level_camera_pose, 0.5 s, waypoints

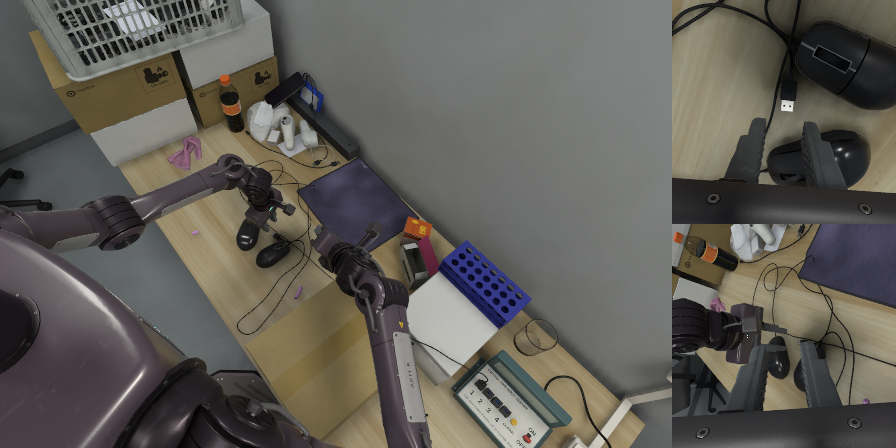R -1 804 463, -30 58 75, 73 65 -21, 26. L -167 1013 618, 3 100 5, -51 6 -86, 28. Base. Camera 1080, 3 85 52, 100 -3 0
R500701366470558575573565479026 L458753404503600505449506414028 B500500500

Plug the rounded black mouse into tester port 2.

L457766405503600505449506414016
